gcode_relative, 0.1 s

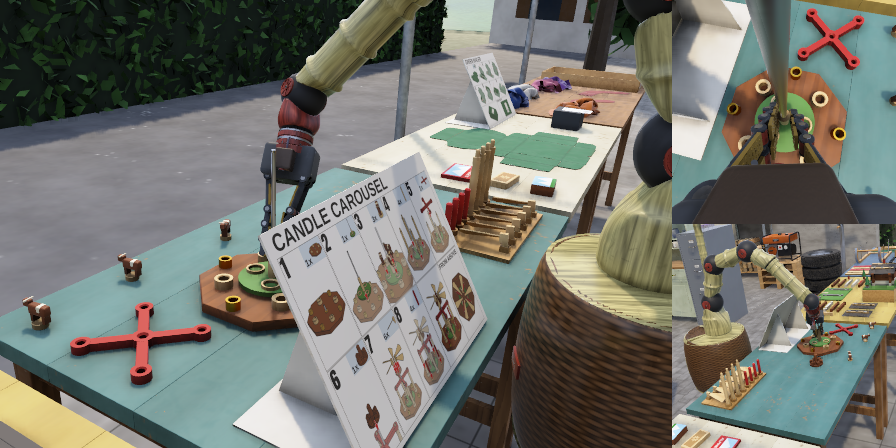R 624 -35 87, 5 54 -84, 100 -9 0, 17. Base. Camera 391 837 500, 13 -92 -38, -99 -16 5

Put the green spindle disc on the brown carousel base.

G91 G1 X0.0 Y0.0 Z0.0 A0.0 B0.0 C0.0 S31.8
